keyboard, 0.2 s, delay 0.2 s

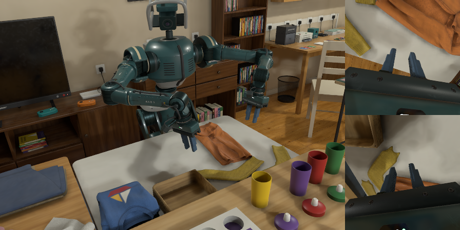R 40 619 1006, 18 98 3, -69 10 72, 30. L 337 611 1219, -17 98 -10, -62 -3 79, 31. Base. Camera 1496, -2 42 91, 100 6 0

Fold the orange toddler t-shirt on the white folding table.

B 7 -10 0.0
